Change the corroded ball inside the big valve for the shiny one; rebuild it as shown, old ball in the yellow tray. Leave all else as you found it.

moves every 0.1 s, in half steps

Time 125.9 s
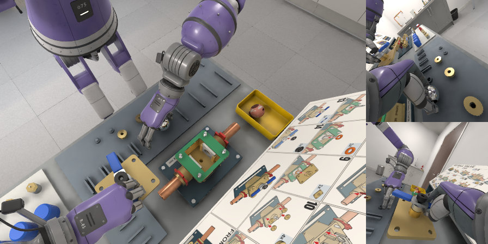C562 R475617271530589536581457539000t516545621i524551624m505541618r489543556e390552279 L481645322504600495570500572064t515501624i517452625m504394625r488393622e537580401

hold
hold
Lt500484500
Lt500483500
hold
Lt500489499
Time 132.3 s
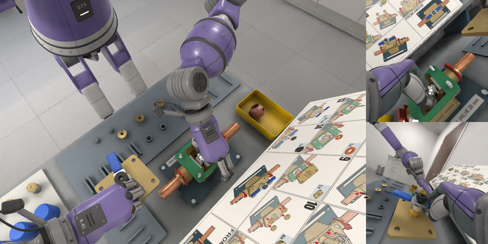C562 R475617271530589536581457539000t516545621i524551624m505541619r489543556e390553279 L516640295506600494451509587049t518486625i517449625m504394625r488393622e529588390

L500506500
L500498500
hold
L500498500t497491499
Lt495490499
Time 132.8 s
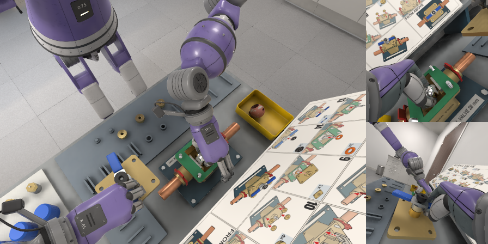C562 R475617271530589536581457539000t516545621i524551624m505541619r489543556e390553279 L516640295506600494451509587049t516485624i517449626m504394625r488393622e529588390

Lt495490499
hold
Lt499491499
L501500501t501491500
L501502501
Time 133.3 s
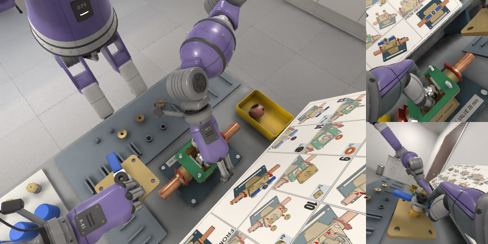C562 R475617271530589536581457539000t516545621i524551624m505541619r489543556e390553279 L516640295506600494451509587049t514485624i517449626m504394625r488393622e529588390

L500504503
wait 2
L501502501
L501500501
L499500501
L500498503
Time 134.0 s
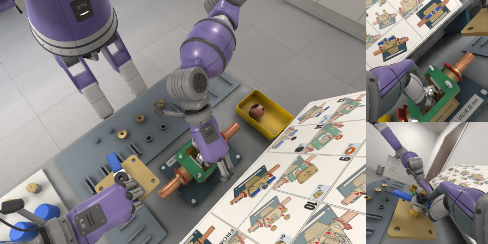C562 R475617271530589536581457539000t516545621i524551624m505541619r489543556e390553279 L516640295506600494451509587049t514485625i517449626m504394625r488393622e529588390

L503496503
Ri494478488 L501496501
L501496501
L503494500
L501496499
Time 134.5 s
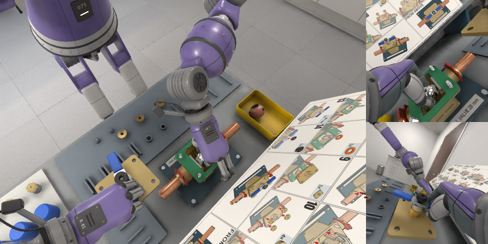C562 R475617271530589536581457539000t516545621i523552624m505541619r489543556e390553279 L516640295506600494451509587050t515486625i517449626m504394625r488393622e529588390

L501500499
L500504500
L499504501
L499504501
hold
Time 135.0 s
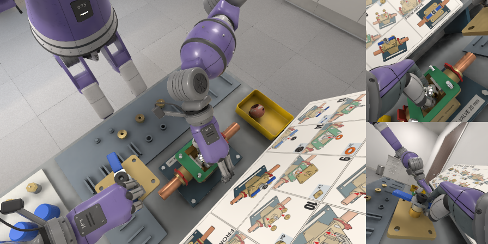C562 R475617271530589536581457539000t516545621i523552624m505541619r489543556e390553279 L516641294506600494451509587049t514485625i517449626m504394625r488393622e528588390

L497502503
L499500501
L500498500
hold
L500500500
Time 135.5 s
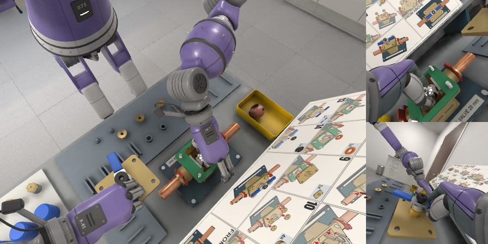C562 R475617271530589536581457539000t516545621i523552624m505541619r489543556e390553279 L516641294506600494451508587049t514485625i517449626m504394625r488393622e528588390

L500502500
hold
L499504501
L497502500
L497498500
